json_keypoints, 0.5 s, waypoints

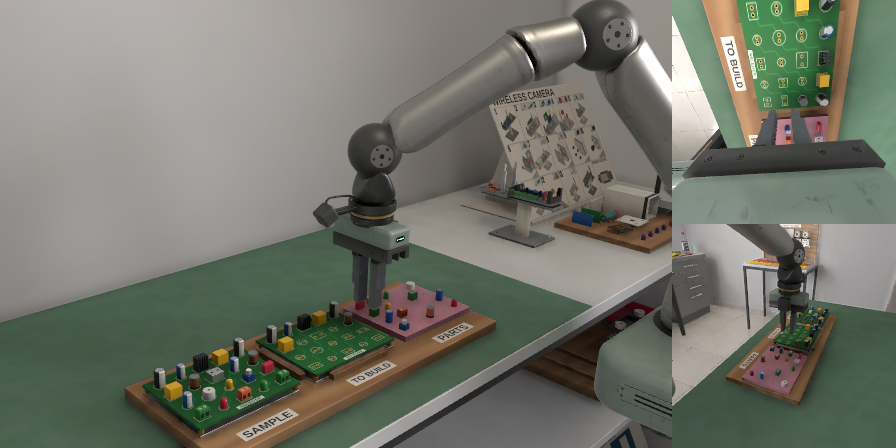R 381 448 940, 0 0 -100, 100 0 0, 20. Camera -306 1200 1397, 67 -67 -32, -70 -72 3
{"arm": {"points": [380.9, 447.9, 1059.7, 361.1, 448.3, 939.7, 401.0, 448.3, 939.7]}}

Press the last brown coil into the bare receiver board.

{"arm": {"points": [352.9, 337.4, 1043.3, 332.9, 337.2, 923.3, 372.8, 337.3, 923.3]}}
